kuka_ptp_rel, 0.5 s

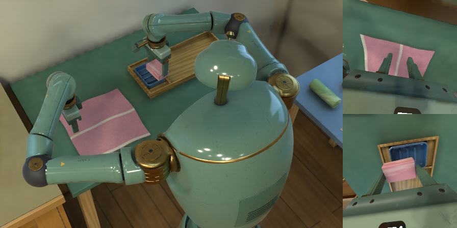R joints 108 16 -86 85 133 -119 13, 541 -49 947, 1 -2 -100, 100 10 0, 81. L joints 100 68 -80 111 133 -120 -7, 475 343 929, 0 0 -100, 100 -3 0, 40. Torso joints 224. Base. Camera -469 564 2169, 51 -34 -79, -55 -84 1

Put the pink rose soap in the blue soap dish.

R: PTP_REL {A1 -2.91, A2 -5.54, A3 -0.63, A4 -10.17, A5 -4.54, A6 2.01, A7 -1.69}
R: GRIP(71.3)
